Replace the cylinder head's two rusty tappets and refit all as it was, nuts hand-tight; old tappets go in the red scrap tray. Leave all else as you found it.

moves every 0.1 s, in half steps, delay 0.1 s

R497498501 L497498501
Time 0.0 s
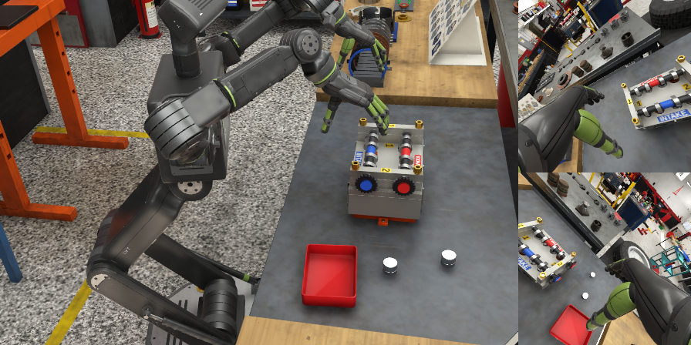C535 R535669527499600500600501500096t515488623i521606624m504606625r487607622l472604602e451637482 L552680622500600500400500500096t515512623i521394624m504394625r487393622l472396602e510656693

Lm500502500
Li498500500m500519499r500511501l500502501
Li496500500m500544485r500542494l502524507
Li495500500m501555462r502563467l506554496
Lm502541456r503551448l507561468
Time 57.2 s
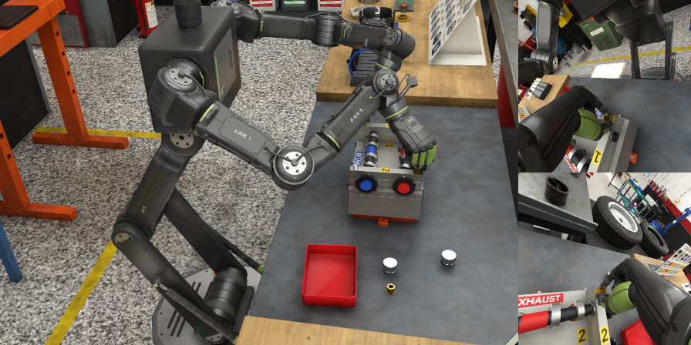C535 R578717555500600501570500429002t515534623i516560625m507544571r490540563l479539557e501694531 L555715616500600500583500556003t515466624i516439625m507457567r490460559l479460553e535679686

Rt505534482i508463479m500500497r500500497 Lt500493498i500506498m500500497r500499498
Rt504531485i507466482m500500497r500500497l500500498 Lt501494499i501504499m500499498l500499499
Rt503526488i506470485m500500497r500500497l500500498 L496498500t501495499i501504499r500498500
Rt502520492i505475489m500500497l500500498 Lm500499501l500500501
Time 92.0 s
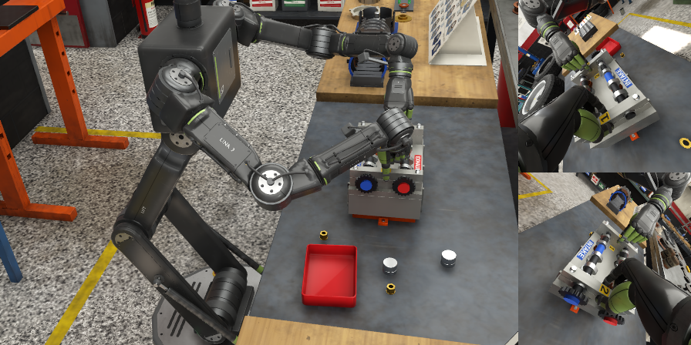C535 R560723559500600501523499597005t515531624i516560625m506544567r490540559l479540553e490694513 L573721611500600500522500597006t515469624i516441625m507457568r490460561l479460554e531689687

Rm500500497r500501498l500501498 Lm500500497r500499497l500499498
R496496500 L496494500
hold
Rm500501498r499501499l500501499 L498496499m500499498r499499498l500499498
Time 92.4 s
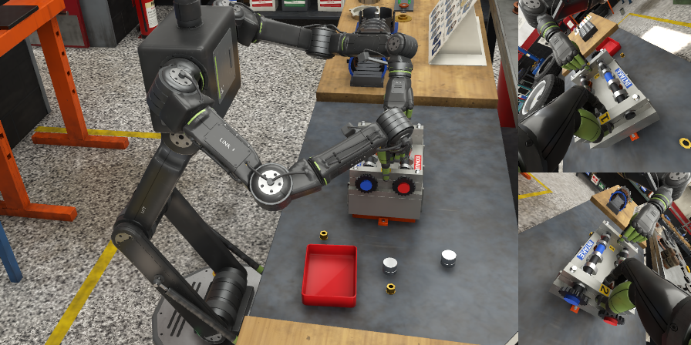C535 R560722559500600501523499597005t515531624i516560625m506544563r490541557l478541551e490694513 L573721611500600500522500597006t515469624i516441625m507456564r490459557l478459552e531689687

hold
hold
R498492499 L496492500r500498499
R498486499 L496486500
R497482501 L498482499
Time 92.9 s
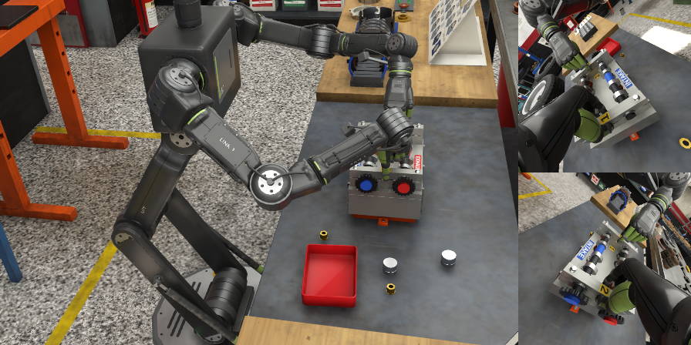C535 R560721559500600501523499597006t515531624i516560625m507545562r490542556l478542551e490694513 L573720611500600500522500597006t515469624i516441625m507455563r490457556l478459551e531688687

R497480501 L498480499
R497478501 L498478499
R497480501 L496478500
R496486500 L496484500
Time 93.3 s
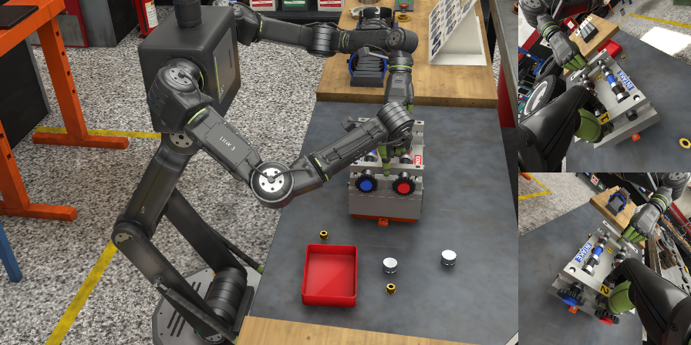C535 R560718559500600501523499597006t515531624i516560625m507545562r490542556l478542551e491692512 L573717611500600500522500597006t515469624i516441625m507455563r490457556l478459551e532687687

hold
hold
hold
R497482501t503528488i505472487r500501499 L498484499t503473490i505525489
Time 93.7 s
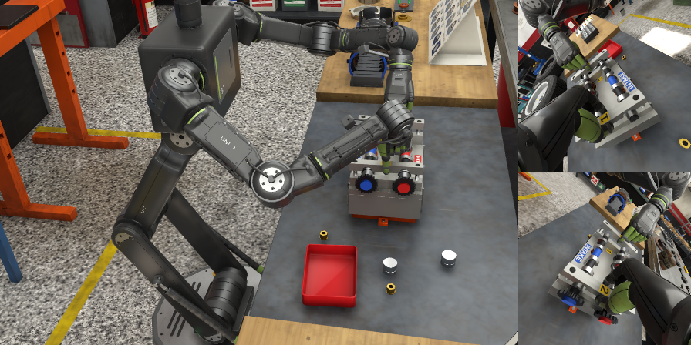C535 R560717559500600501523499597006t515531624i516560625m507545562r490542556l478542551e491692512 L573716611500600500522500597006t515469624i516441625m507455563r490457556l478459551e532686687

R498466499t503525491i505476490 L497468501t502477492i504521491
R497454497t503522492i504478491 L499458504t502480493i503519492e508476501
R492456486t502520493i504480492 L505460510499500497500t502482494i503517493
R487476456t502518494i503481493 L521484530t503483495i502516494
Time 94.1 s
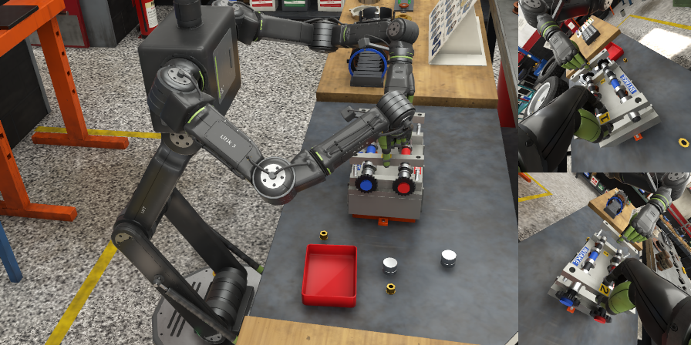C535 R560710558501600501522499597006t515532624i519560626m506545562r490543556l478542551e492689511 L573709612500600500522500597007t514469624i516440625m507455563r490457556l478459551e533683687

R482504426t503517495 L535514548t502484496i502515495
R478540412t504516495i501482493 L544548562t502485496i502514495
R478570414i503483494 L547574568501500498500
R481598433t503516495i503484494 L539596558t502486496
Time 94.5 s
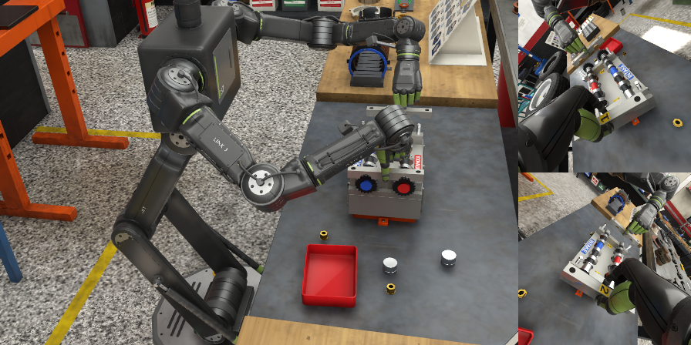C535 R556717541500600501523499597007t515531624i516560626m507545562r490543556l478542551e484691505 L582718624501600500522500597007t514469624i516440625m507455563r490457556l478459551e531684690

R487616456 L528608543500500496500
R492622477499500502500 L518612526
R495616490 L509608516
R497590497500500500500 L502586507
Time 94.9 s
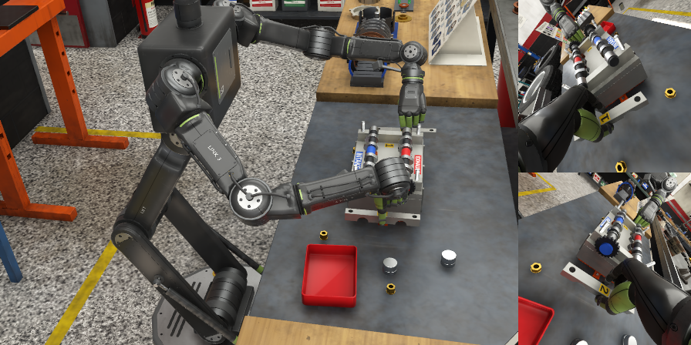C535 R555743534499600501523499597007t516531624i516560626m507545562r490543556l478542551e479699506 L587743631502600499522500597007t514470624i516440625m507455563r490457556l478459551e529693688

R496564500t502515496 L499560504t502487496
R497538501 L499534502
R497524501t501512497i501488496 L497522501t502490497i502510497
R497510501t500504499i500496499 L497510501t500496499i500503499
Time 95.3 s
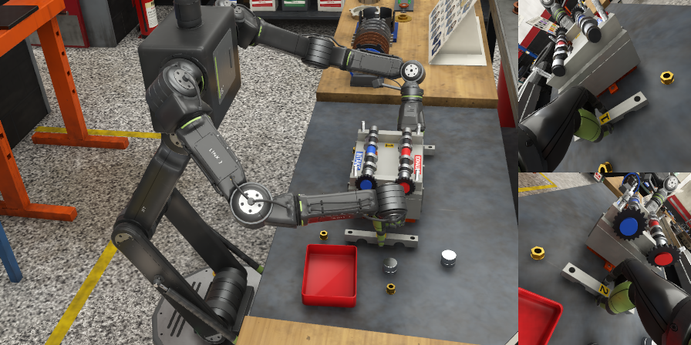C535 R555754534500600501523499597007t516530625i516560626m507545562r490543556l478542551e479703509 L588753631502600499522500597007t515470624i516440625m507455563r490457556l478459551e528696685

R497502501t500499500i500501500 L497502501t500501500i500499500
Rt500497500i500504500 Lt500503500i500497500
Rt500496500i500505500 Lt500505500i500495500
Rt500495500i500508500m500499505r500499504l500499504 Li499494500m500500502r500502504l500500503
